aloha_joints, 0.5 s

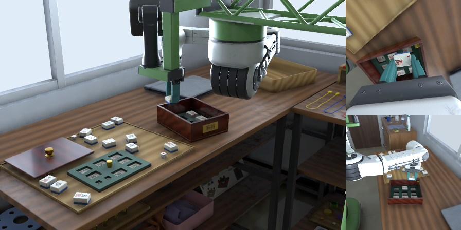R joints 77 92 -93 91 -88 87 -52, 759 -247 119, 0 1 -100, 91 -41 -1, 39. Torso joints 306. Base. Camera -253 926 675, 60 -70 -38, -76 -65 -1
[1.352, 1.603, -1.617, 1.595, -1.533, 1.527, -0.907, 0.41, 0.306, 0.000, 0.000, 0.000]

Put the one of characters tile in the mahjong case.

[1.347, 1.586, -1.630, 1.529, -1.551, 1.511, -1.116, 0.30, 0.306, 0.000, 0.000, 0.000]
